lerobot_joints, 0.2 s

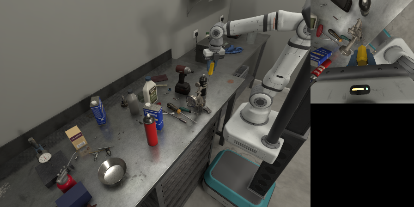R joints -12 -16 120 0 73 -125, 356 64 317, 5 1 -100, -68 -74 -4, 25. Torso joints 526. Base. Camera -59 950 853, 56 -53 -64, -74 -67 -10
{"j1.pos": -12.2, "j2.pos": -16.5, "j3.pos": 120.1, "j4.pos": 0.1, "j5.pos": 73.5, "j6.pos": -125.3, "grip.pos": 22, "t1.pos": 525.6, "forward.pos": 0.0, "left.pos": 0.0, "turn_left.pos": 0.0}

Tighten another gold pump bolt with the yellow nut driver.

{"j1.pos": -12.2, "j2.pos": -16.5, "j3.pos": 120.0, "j4.pos": 0.2, "j5.pos": 73.6, "j6.pos": -125.2, "grip.pos": 14, "t1.pos": 525.6, "forward.pos": 0.0, "left.pos": 0.0, "turn_left.pos": 0.0}
